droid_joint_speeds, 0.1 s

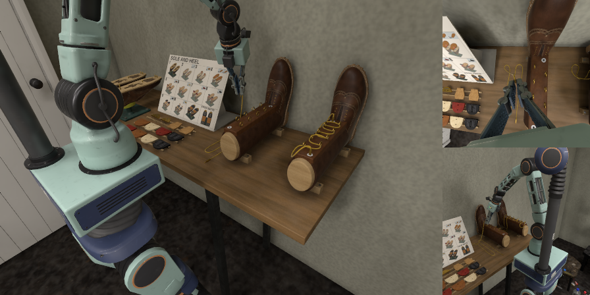R joints -1 15 -8 117 23 31 -43, 532 -11 221, 34 13 -93, 31 -95 -2, 6. Torso joints 439. Base. Camera -147 -558 534, 60 59 -54, 66 -75 -8

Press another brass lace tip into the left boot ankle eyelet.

[1.17, 0.35, 0.73, -0.19, 1.28, -0.22, -1.97, 1.00, 0.000, 0.000, 0.000, 0.00]
